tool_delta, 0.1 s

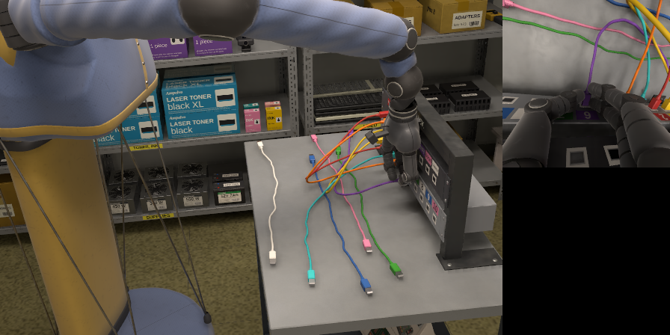R 302 721 1201, 7 98 20, -21 -18 96, 5, tips 0 -14 175, 15 12 176, -15 16 179. Base. Camera 802, -3 49 87, 100 7 0

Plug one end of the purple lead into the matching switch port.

R501500500500500500495t500506497i500497499m500491496 B500500500
